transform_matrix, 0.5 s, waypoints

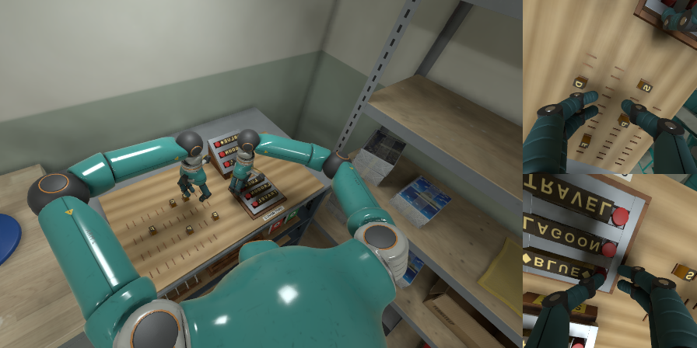R 484 -82 908, -3 5 -100, -61 79 5, 17, tips 0 -16 144, 12 19 147, -12 18 146. L 467 89 952, 0 -1 -100, -80 -60 0, 32, tips 0 25 145, 12 -24 146, -12 -24 147. Base. Camera -44 157 1657, 57 -34 -75, -38 -92 14
right matrix: -0.794 -0.608 -0.027 0.484 -0.608 0.792 0.049 -0.082 -0.008 0.055 -0.998 0.908; gripper: 0.017; thumb: 0.000 -0.016 0.144; index: 0.012 0.019 0.147; middle: -0.012 0.018 0.146
left matrix: 0.602 -0.798 0.000 0.467 -0.798 -0.602 -0.007 0.089 0.006 0.004 -1.000 0.952; gripper: 0.032; thumb: 0.000 0.025 0.145; index: 0.012 -0.024 0.146; middle: -0.012 -0.024 0.147
base: 0.000 0.000 0.000

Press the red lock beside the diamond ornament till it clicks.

right matrix: -0.792 -0.610 -0.044 0.482 -0.611 0.789 0.058 -0.079 -0.001 0.073 -0.997 0.909; gripper: 0.026; thumb: 0.000 -0.025 0.149; index: 0.012 0.018 0.147; middle: -0.012 0.017 0.146
left matrix: 0.602 -0.798 -0.002 0.469 -0.798 -0.602 -0.006 0.089 0.003 0.005 -1.000 0.952; index: 0.012 -0.024 0.147; middle: -0.012 -0.023 0.146
